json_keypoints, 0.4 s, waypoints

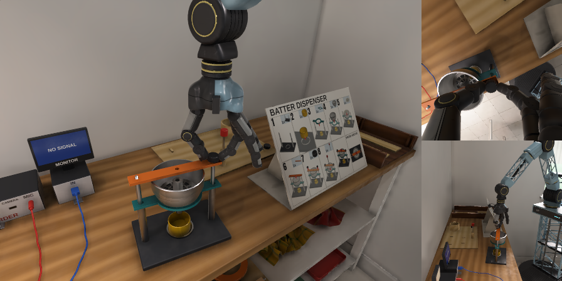R 638 -64 220, 0 0 -100, -93 -37 0, 21, tips 0 -25 176, 30 108 170, 0 20 177, -30 96 176. Camera 465 406 520, 32 -82 -47, -93 -37 2
{"arm": {"points": [638.2, -64.5, 340.4, 657.4, -56.9, 220.4, 619.0, -72.0, 220.4], "thumb": [0.0, -24.6, 175.6], "index": [30.3, 107.9, 170.4], "middle": [0.0, 20.0, 177.1], "ring": [-30.3, 95.5, 176.1]}}

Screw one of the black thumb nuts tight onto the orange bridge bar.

{"arm": {"points": [637.5, -64.7, 344.4, 656.0, -55.6, 224.3, 616.2, -72.4, 224.6], "thumb": [0.0, -25.7, 175.6], "index": [30.3, 108.6, 170.1], "middle": [0.0, 21.0, 177.2], "ring": [-30.3, 95.2, 176.3]}}
